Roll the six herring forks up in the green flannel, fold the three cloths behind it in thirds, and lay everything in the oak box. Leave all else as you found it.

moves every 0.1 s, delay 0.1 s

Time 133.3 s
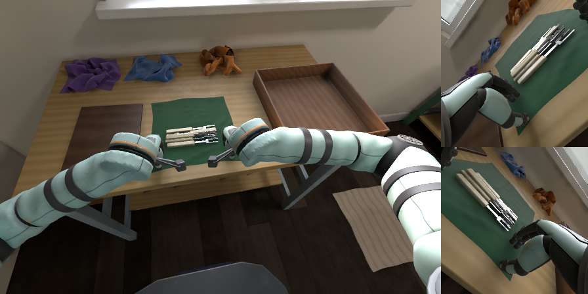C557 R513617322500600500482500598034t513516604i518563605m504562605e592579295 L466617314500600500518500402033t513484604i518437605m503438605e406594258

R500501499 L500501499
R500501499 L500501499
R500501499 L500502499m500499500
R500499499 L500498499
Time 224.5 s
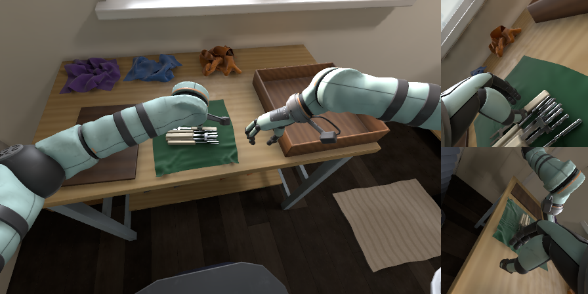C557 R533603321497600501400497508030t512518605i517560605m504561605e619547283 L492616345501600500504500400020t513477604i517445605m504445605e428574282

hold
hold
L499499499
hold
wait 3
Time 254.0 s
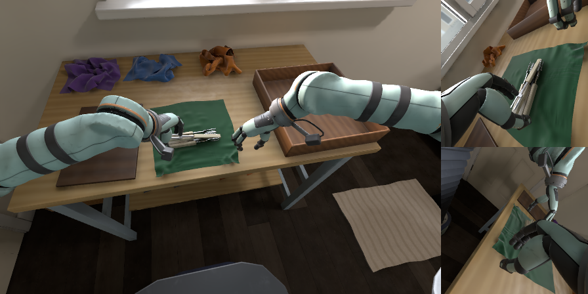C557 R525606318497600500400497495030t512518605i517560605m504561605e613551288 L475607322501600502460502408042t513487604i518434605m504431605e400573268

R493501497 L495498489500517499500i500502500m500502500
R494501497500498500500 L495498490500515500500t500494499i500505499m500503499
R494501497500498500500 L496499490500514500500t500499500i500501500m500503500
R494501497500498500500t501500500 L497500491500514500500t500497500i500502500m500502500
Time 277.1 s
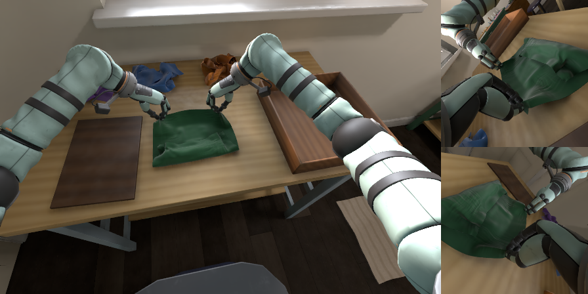C557 R506610355497600503401497485000t513535603i517545604m504547604e574575303 L462610345501600504402502479000t513465603i517455605m504454604e411575274

R501490493504500501500 L500490492504500501500
R501491492505500501500 L501490492505500501500m500502499
R502492492505500500500 L501492493505500501500t501493497
R501494494503500500500 L501494494503500501500
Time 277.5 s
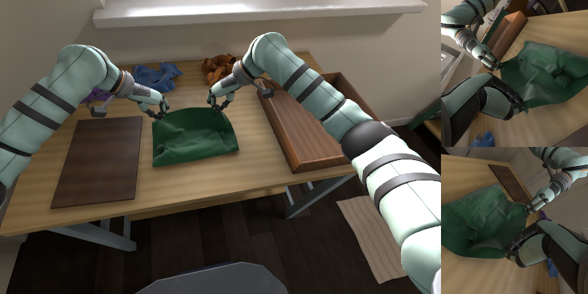C557 R506606352496599511401497486000t513535603i518545604m504545604e579576301 L462606342500599512402503479000t513465603i518454605m504455604e407576271

R501496496502500501500t501507498 L501495496502500500500
hold
R500498499i499494498
Rm500498500
L500499498
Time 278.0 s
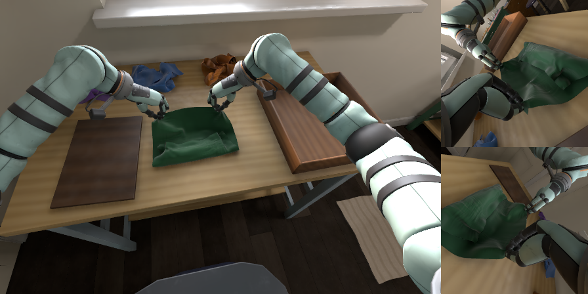C557 R507605351495599513401497485000t513536603i518545605m504546604e581576300 L462605342500599514402503479000t513465603i518454605m504455604e405576270

Rt501507497i500493497m500498499
Rm500498499
hold
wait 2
R501496497501500500500i499493498 L500496497501500500500
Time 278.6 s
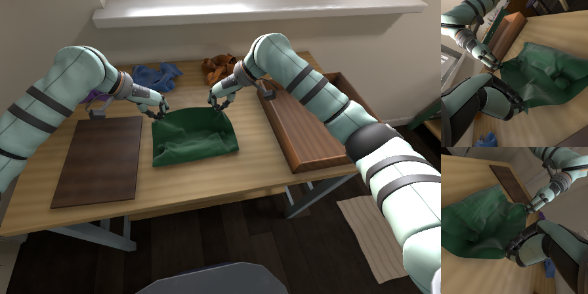C557 R507605351495599513401497485000t513536603i518544604m503545604e581576300 L462605341500599514402503479000t513465603i518454605m504455604e405576270

R501494494502500500500 L501494495502500501500
R502491492502500500500 L501491492502500501500
R502490490503500500500 L501490489503500500500
R502490489503500500500 L501490488503500500500
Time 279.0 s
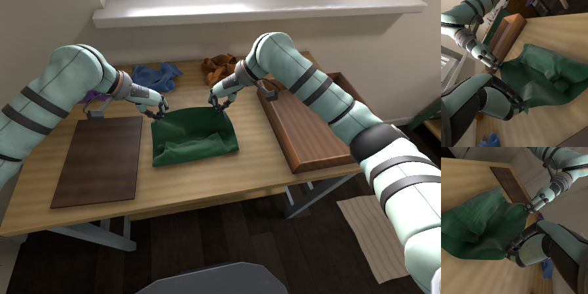C557 R507603349495599516401498485000t513535603i518544605m503545604e583576300 L463603339499599517402503479000t513465603i518454605m504455604e404576269

R502490489503500501500 L502491488503500501500
R503491489503500501500 L502491488503500501500
R503492488503500501500t501508497 L502492488503500501500
R502493487503500500500 L502493488503500500500
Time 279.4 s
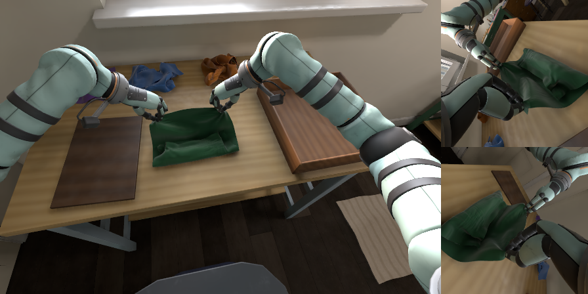C557 R508599345494598521401497485000t513535603i518544605m503545604e588576298 L463599335498598522402502479000t513465603i518454605m504455604e400576266

R502494487503500500500 L502493487503500500500
R502494487503500501500 L502494487503500501500
R503494487503500501500 L503495487503500501500
R503495486503500500500 L503495486503500501500
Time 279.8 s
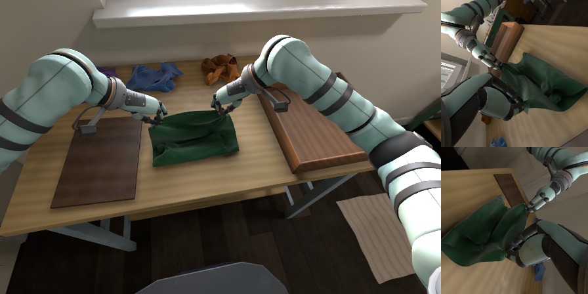C557 R509597340494596526401497486000t513535603i518544605m503545604e592576296 L464597330497596527402503479000t513465603i518454605m504455604e397576264

R502495486503500500500 L502495486503500500500
R502496486503500501500 L502495486503500500500
R502496486504500501500 L503496486503500501500
R503497486504500500500 L503497486504500501500
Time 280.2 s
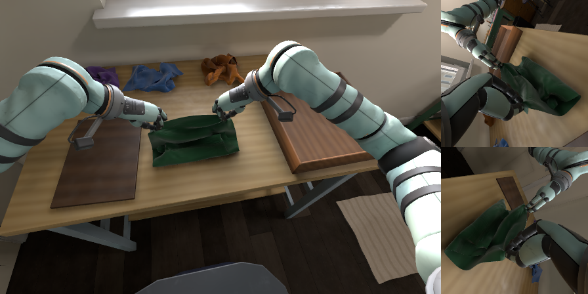C557 R510595334493595531401497486000t513535603i518544605m503545604e596576294 L465595324496595531402503479000t513465603i518454605m504455604e394577261

R503499486503500500500 L502498486504500501500
R502501486503500501500 L502500486503500501500
R502502486503500501500 L502502486503500501500
R503503487504500500500 L503503487503500501500
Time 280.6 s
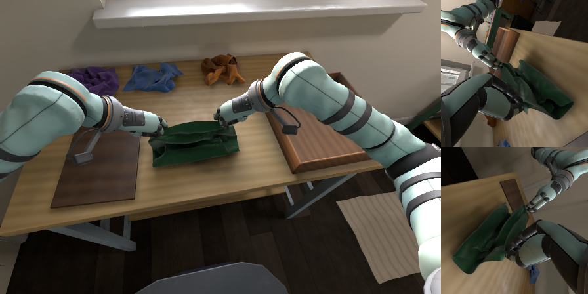C557 R511596329492593536401497486000t513535603i518544605m503545604e599578291 L466596318494593537402502479000t513465603i518454605m504455604e392578257

R503503487504500500500 L503504487503500500500
R502504487503500501500 L502505487504500500500
R502505487503500501500 L502505487504500501500
R502506488503500500500 L502506488503500501500
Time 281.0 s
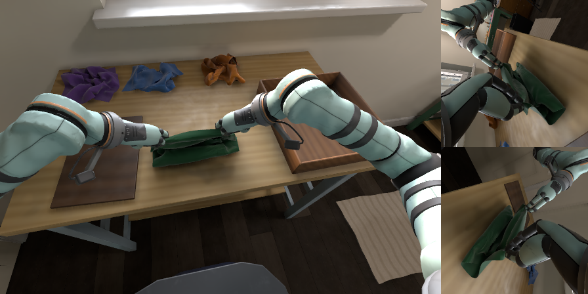C557 R512598323491591541401497486000t513535603i518544605m503545604e603580287 L467598313494591542402503479000t513465603i518454605m504455604e390581253

R502506489503500500500 L502506488503500501500
R501507489503500500500 L502507489503500501500
R501508489503500500500e501513489 L502508490503500501500
R502509490503500501500 L502509490
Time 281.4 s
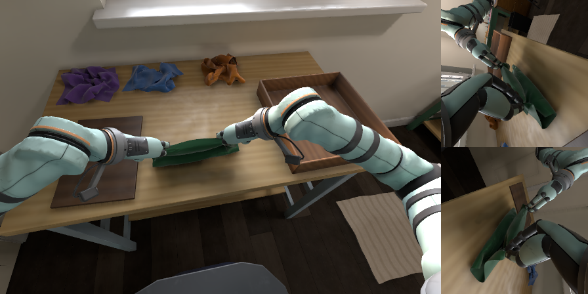C557 R513601319491589545401498486000t513535603i518544605m503545604e605583283 L468602309492588546402502479000t513465603i518454605m504455604e390584249

R502510491 L502510491502500500500
R501510492502500500500 L502510492503500500500e503514489
R501510494502500500500 L501510493e504513489
R501511495502500500500 L500511494501500501500
